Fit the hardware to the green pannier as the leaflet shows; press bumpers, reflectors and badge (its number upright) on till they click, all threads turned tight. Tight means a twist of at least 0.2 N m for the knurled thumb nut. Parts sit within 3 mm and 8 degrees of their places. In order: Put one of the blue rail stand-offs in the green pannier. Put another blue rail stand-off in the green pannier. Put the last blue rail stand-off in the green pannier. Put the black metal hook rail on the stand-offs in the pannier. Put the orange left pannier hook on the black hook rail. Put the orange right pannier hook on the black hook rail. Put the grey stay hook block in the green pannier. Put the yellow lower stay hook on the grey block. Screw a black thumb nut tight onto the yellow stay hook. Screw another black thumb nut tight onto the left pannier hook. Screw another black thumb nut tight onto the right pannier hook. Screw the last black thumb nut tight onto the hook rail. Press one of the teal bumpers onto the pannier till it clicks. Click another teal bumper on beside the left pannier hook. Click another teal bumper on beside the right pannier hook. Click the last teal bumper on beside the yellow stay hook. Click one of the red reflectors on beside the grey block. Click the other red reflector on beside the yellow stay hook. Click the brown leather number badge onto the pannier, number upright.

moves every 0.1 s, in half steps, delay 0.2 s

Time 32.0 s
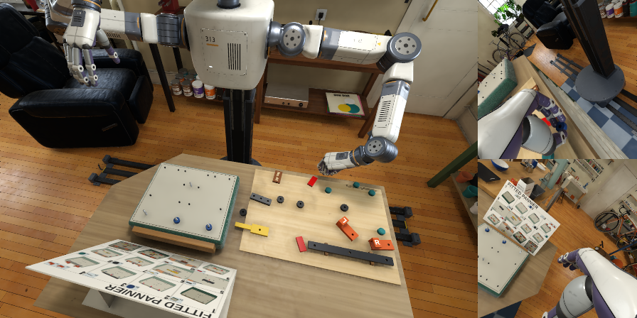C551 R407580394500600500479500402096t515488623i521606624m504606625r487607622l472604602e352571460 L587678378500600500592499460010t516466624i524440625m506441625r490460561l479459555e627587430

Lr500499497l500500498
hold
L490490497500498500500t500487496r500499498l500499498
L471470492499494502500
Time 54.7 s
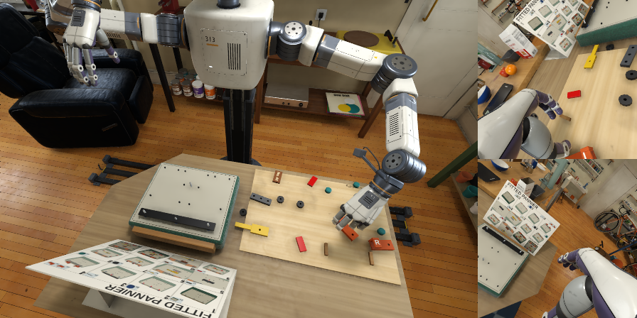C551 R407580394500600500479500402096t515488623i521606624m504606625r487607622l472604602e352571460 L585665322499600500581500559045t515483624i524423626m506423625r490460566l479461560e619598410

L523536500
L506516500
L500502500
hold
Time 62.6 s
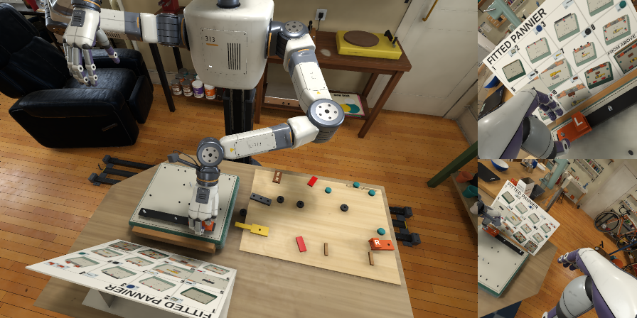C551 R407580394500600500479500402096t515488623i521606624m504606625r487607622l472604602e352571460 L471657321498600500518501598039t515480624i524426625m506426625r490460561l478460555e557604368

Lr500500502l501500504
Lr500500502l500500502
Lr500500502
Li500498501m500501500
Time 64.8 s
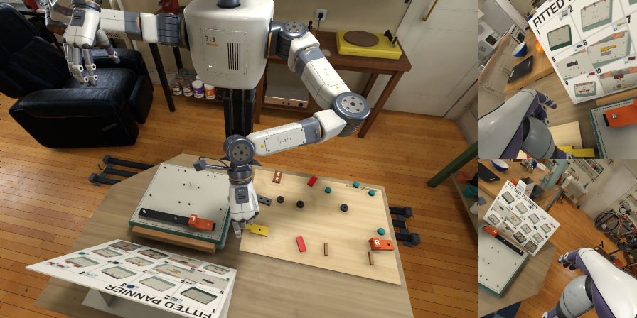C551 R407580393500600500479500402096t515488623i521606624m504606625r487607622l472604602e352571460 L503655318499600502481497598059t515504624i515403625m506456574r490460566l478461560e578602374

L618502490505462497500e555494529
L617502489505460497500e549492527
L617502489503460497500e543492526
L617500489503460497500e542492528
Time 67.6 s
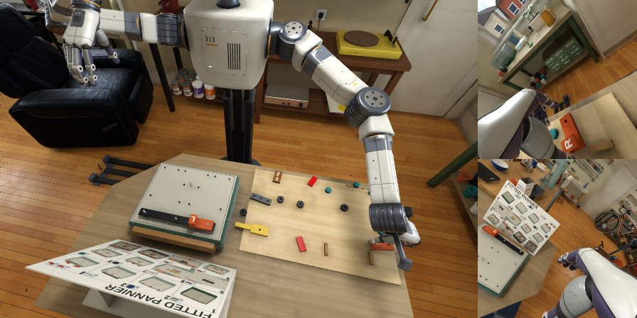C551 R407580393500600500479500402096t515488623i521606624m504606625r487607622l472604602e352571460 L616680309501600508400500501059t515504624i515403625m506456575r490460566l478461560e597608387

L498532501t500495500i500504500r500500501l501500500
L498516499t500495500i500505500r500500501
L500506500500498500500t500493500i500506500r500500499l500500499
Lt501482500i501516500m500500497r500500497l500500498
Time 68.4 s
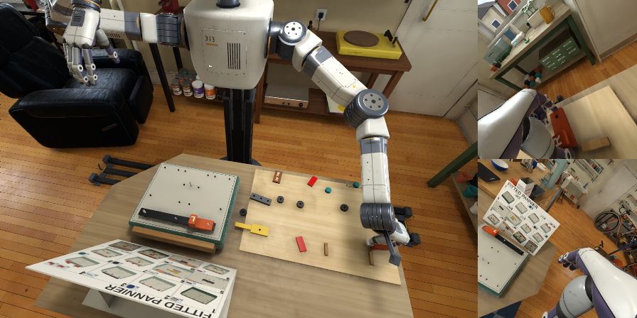C551 R407580394500600500479500402096t515488623i521606624m504606625r487607622l472604602e352571460 L616687310500600502400500500045t515494625i515413626m506456571r490460564l479461557e597611388

L502448501m500500497r500500497l500500498
L502434501m500500497r500500497l500500498
L499442502
L498466501m500500497r500499498l500499498
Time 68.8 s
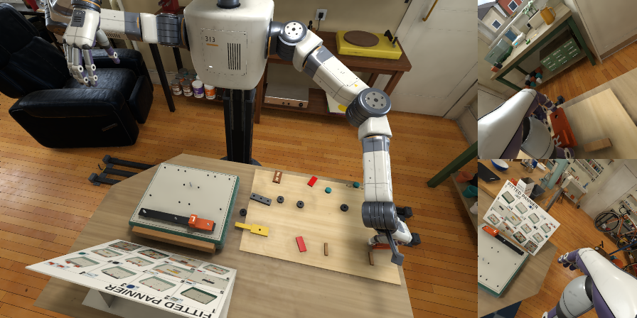C551 R407580393500600500479500402096t515488623i521606624m504606625r487607622l472604602e352571460 L616681310500600503400500500045t515494625i515413626m506456567r490460560l479461554e600608389

hold
L501500498
Lt501476498m500499498r500499499l500499499
hold
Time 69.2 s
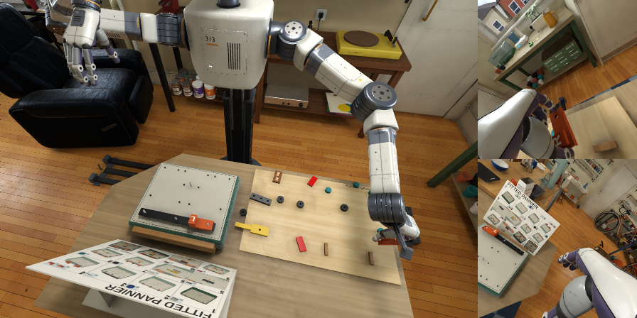C551 R407580394500600500479500402096t515488623i521606624m504606625r487607622l472604602e352571460 L616675310500600503400500500045t515494625i515413626m506456564r490459558l479460552e601606390

L487488501500510500500e511486507
L468466504499524502500i502523498r499499499
L440444507499540502500
L417430509499552502500
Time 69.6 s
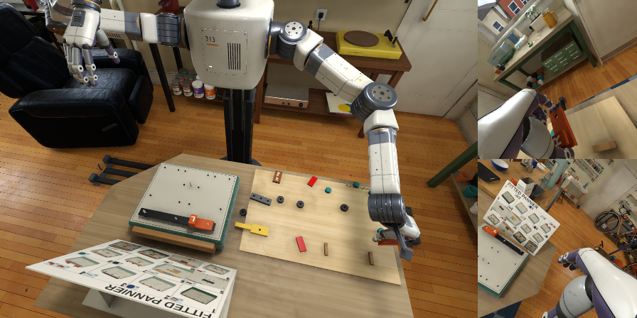C551 R407580393500600500479500402096t515488623i521606624m504606625r487607622l472604602e352571460 L616675310500600503400500502045t515494625i515413626m506455562r490459557l478459551e601606390

L396428512499562502500
L383438513499564502500
L377460513499564502500e513482512
L371478512499566502500e507488506
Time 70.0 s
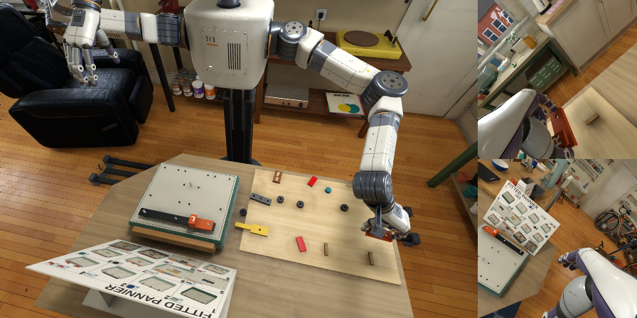C551 R407580394500600500479500402096t515488623i521606624m504606625r487607622l472604602e352571460 L598660312500600502408500540045t515494625i515413626m506455562r490458556l478459551e610599397

L366490513499566502500e499496498
L366498515499566502500e490502489
L366500515499566502500
L366500515498566501500
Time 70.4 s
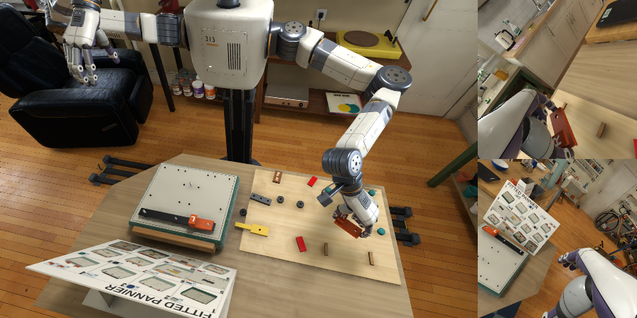C551 R407580393500600500479500402096t515488623i521606624m504606625r487607622l472604602e352571460 L572656315501600501435500576045t515494625i515413626m506455562r490458556l478459551e609598396

L368500515498564501500
L368502515499564502500
L366500515499566502500e465504466
L366500515498566501500e460502463
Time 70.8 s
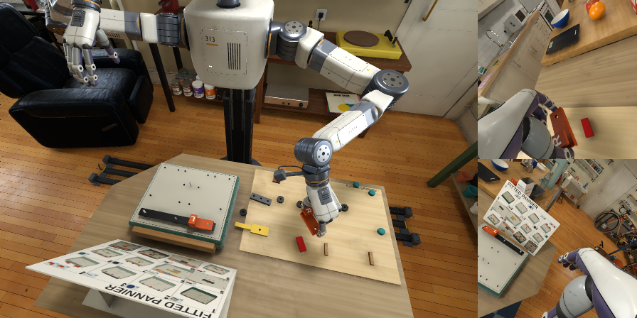C551 R407580393500600500479500402096t515488623i521606624m504606625r487607622l472604602e352571460 L546656318501600499474501597045t515494625i515413626m506455562r490458556l478459551e605600392

L368498513498564499500e456504462
L368500513498564499500e449508460
L368500513498564499500e443506458
L368500515498564499500e438506459
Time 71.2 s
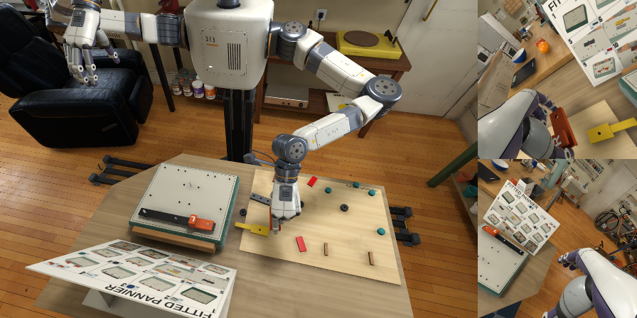C551 R407580394500600500479500402096t515488623i521606624m504606625r487607622l472604602e352571460 L519656321501600499519501598045t515494625i515413626m506455562r490458556l478459551e596601384

L368500515498564499500e429502457
L366500515498566499500
L366500513498566499500
L366498513498566499500
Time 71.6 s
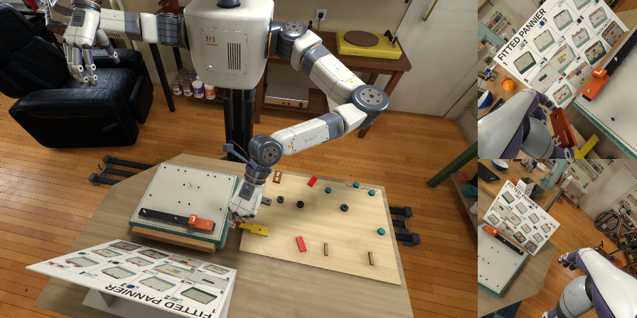C551 R407580393500600500479500402096t515488623i521606624m504606625r487607622l472604602e352571460 L496656323501600497554502584045t515494625i515413626m506455562r490458556l478459551e586601377

L366500515498566499500
L366500515498564499500
L366498515498564499500e376502478
L366500515499566498500
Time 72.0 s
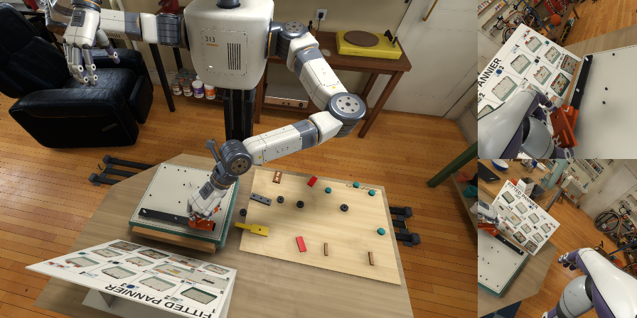C551 R407580393500600500479500402096t515488623i521606624m504606625r487607622l472604602e352571460 L467656326500600496588501547045t515494625i515413626m506455562r490458556l478459551e561603369

L370502514497566497500
L377510513496562499500
L391520513496554499500
L423536511498542499500e376502532
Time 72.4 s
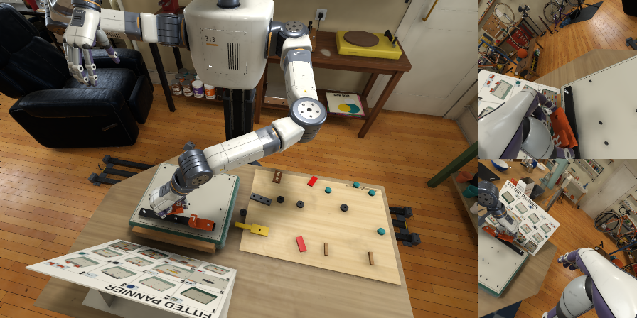C551 R407580393500600500479500402096t515488623i521606624m504606625r487607622l472604602e352571460 L440657329500600495600500504045t515494625i515413626m506455562r490458556l478459551e532605368

L455540505498526499500e414500527
L485526496496512499500
L499510498498504499500
hold
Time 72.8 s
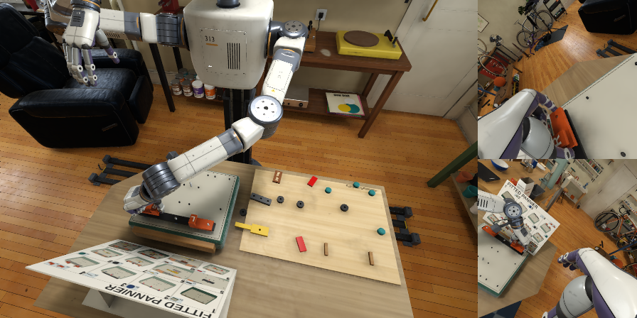C551 R407580394500600500479500402096t515488623i521606624m504606625r487607622l472604602e352571460 L426663331499600495598500479045t515494625i515413626m506455562r490458556l478459551e513605374

hold
Lt501477498i502522498r500499499
L498502499502498501500t501478498i502520498
L500506500t501479499
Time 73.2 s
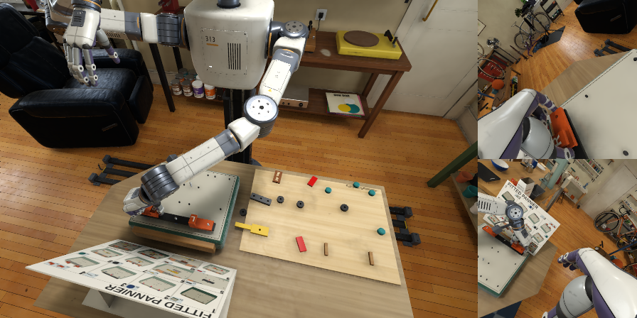C551 R407580393500600500479500402096t515488623i521606624m504606625r487607622l472604602e352571460 L426663330499600494598499478045t515494625i515413626m506455562r490458556l478459551e513605374

L500510500501498502500t501480499i501518499
L501512498t501483499i500516499
L500512500t501484499i500515499
L500512500t501485500i500514500
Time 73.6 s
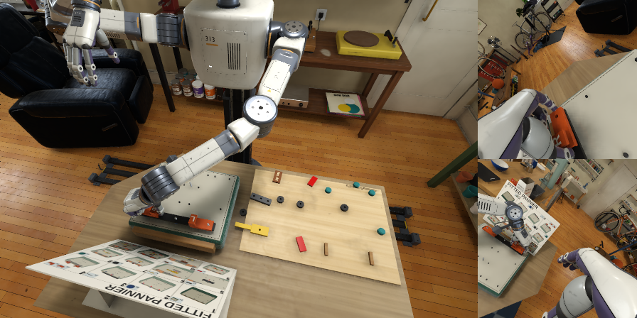C551 R407580393500600500479500402096t515488623i521606624m504606625r487607622l472604602e352571460 L426665330499600495598500479045t515494625i516413626m506455562r490457556l478459551e513607374

L500512500t501487500i501513500
L500512500t501488500i501512500
L500510500t501486499i501516499
L500512500t501484499i501517499
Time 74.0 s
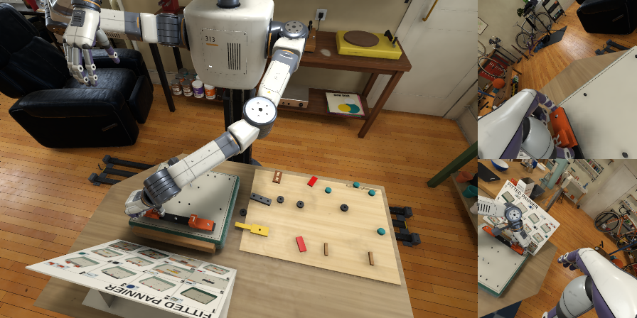C551 R407580393500600500479500402096t515488623i521606624m504606625r487607622l472604602e352571460 L426667330498600495598501479045t515494625i516412626m506455562r490457556l478459551e513608374

hold
L501500498t501486500i500512500
L501500498t501488500i500510500
hold
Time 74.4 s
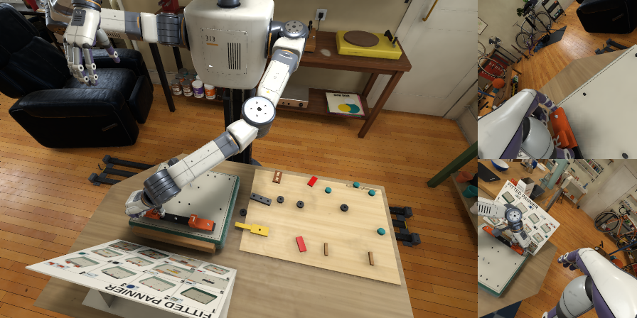C551 R407580394500600500479500402096t515488623i521606624m504606625r487607622l472604602e352571460 L426668331499600495598500479046t514495624i516413625m506455562r490457556l478459551e512608375

hold
hold
hold
Lt501489500i500510500
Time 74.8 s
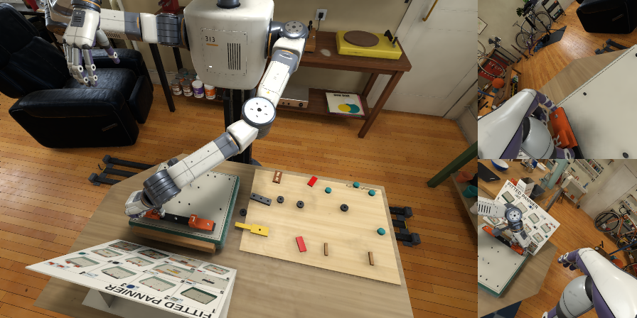C551 R407580393500600500479500402096t515488623i521606624m504606625r487607622l472604602e352571460 L426667330499600495598500479046t515495624i515413625m506455562r490457556l478459551e512608375

L500500500502500501500t501490500i500509500
L499498502502500499500
L498498501502500499500
L498498501
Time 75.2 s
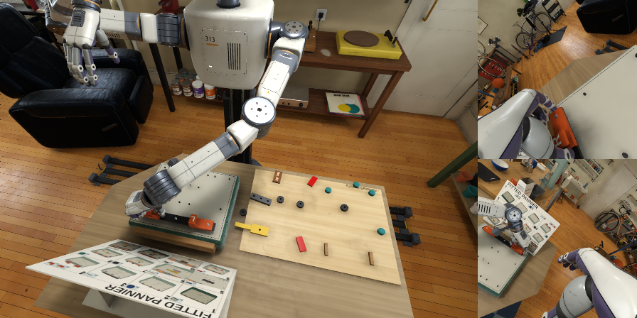C551 R407580393500600500479500402096t515488623i521606624m504606625r487607622l472604602e352571460 L426667330499600496598500479046t515495624i515412625m506455562r490457556l478459551e512608375

L498502499t500491500
L500506500
L500510500
L500512500
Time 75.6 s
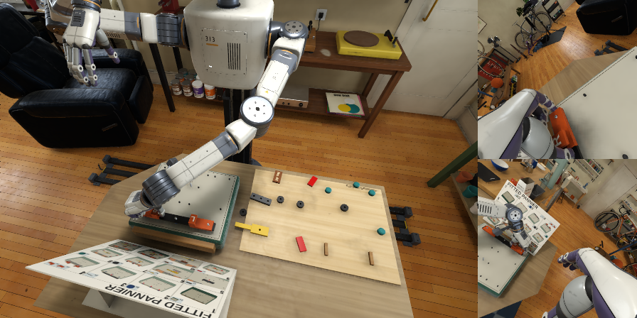C551 R407580393500600500479500402096t515488623i521606624m504606625r487607622l472604602e352571460 L426668331499600497598500479046t515495624i515412625m506455562r490457556l478459551e511608375

hold
L501502498
L501500498i501508500
hold
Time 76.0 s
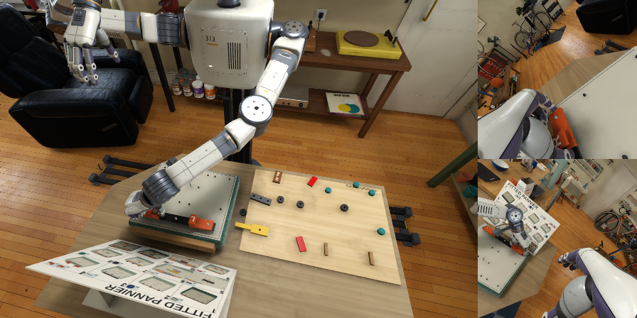C551 R407580394500600500479500402096t515488623i521606624m504606625r487607622l472604602e352571460 L426668331500600496598499479046t514495624i514413625m506455562r490457556l478459551e510608376

hold
hold
hold
Lt501492500i501507500
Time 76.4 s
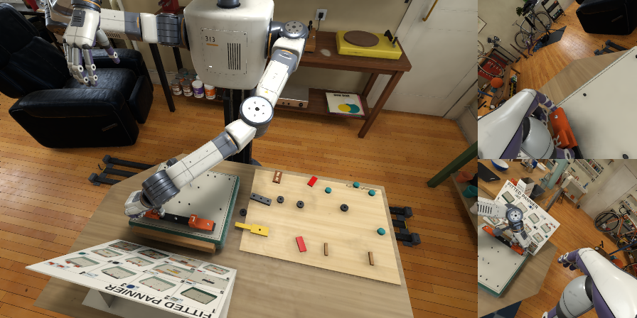C551 R407580394500600500479500402096t515488623i521606624m504606625r487607622l472604602e352571460 L426668331499600496598500479046t514495624i515412625m506455562r490457556l478459551e511608375

L499500502m500500501
L501498502499502502500t500492500r500500501
hold
hold
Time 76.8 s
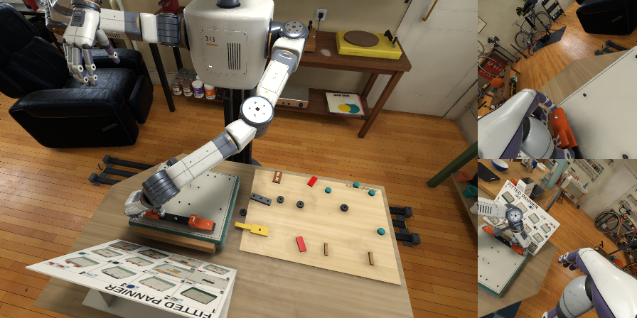C551 R407580393500600500479500402096t515488623i521606624m504606625r487607622l472604602e352571460 L426668331499600496598500479046t515495624i515412625m506455563r490457556l478459551e511608375

L499502502500500500500t501493501i500506501l500500501
L499506502m500501501
L499510502t501492500i500508500
L500514500t502487500i501513500
L500514500t503479499i502520499
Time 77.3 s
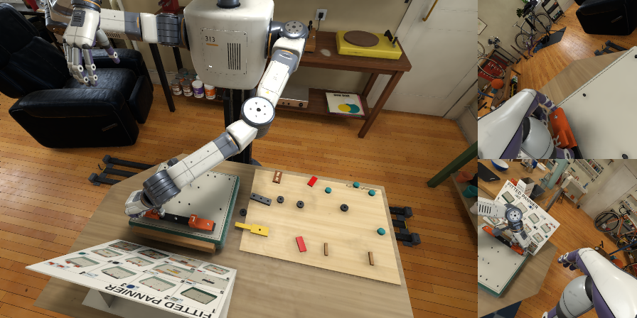C551 R407580394500600500479500402096t515488623i521606624m504606625r487607622l472604602e352571460 L426667331499600496598500479046t514495625i515412626m506455564r490457557l478459552e511608375

L501500498t503477499i502520499
L500500500t502483500i501513500m500499499r500500499l500500499
hold
hold
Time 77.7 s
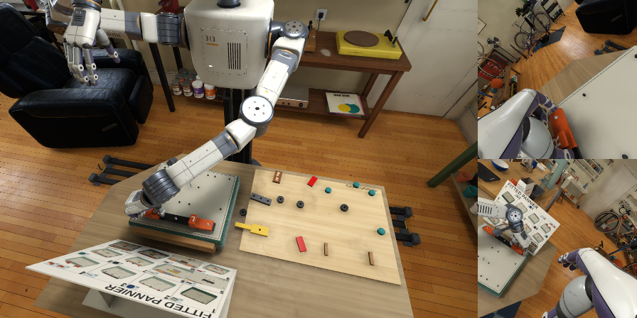C551 R407580394500600500479500402096t515488623i521606624m504606625r487607622l472604602e352571460 L426668331499600496598500479045t514495624i515414626m506456564r490457557l478459552e511608375

Lt502484499
L500502500
Lt502480499i501520499
L500498500t502479499i502521499
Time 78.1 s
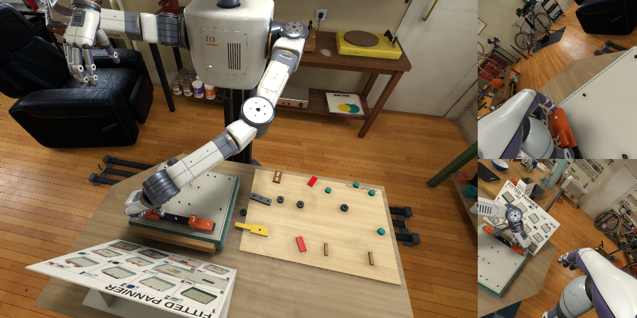C551 R407580394500600500479500402096t515488623i521606624m504606625r487607622l472604602e352571460 L426667331499600496598500479046t514494624i515413626m506455563r490457556l478459551e511608375

Lt501483499i501516499
L501498498t501484499i501515499
L500500500
L500504500
L500508500t501486500i501513500
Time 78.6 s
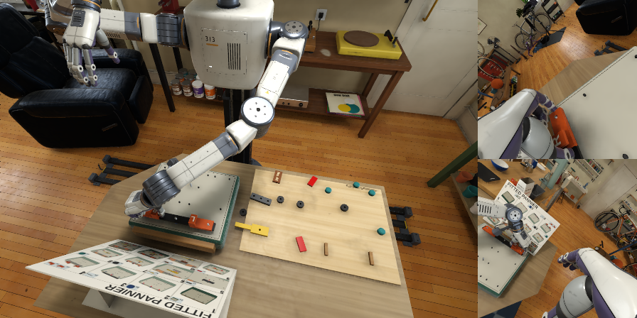C551 R407580393500600500479500402096t515488623i521606624m504606625r487607622l472604602e352571460 L426667331499600496598500478046t515494624i515413626m506455563r490457556l478459551e511608375

L500510500t501487500i501512500
L500514500t501489500i501510500
hold
L501502498t501490500i501509500
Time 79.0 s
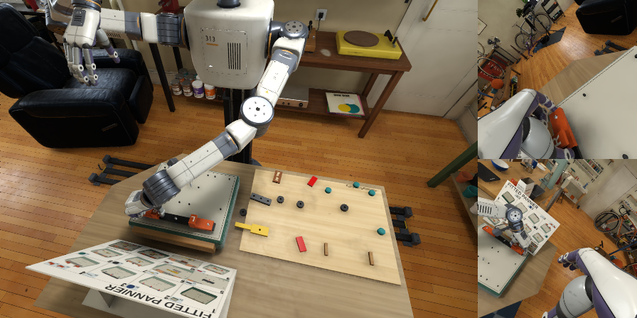C551 R407580394500600500479500402096t515488623i521606624m504606625r487607622l472604602e352571460 L426668331499600496598500479046t515495624i515413626m506455563r490457556l478459551e511608375

hold
hold
Lt500490500
hold
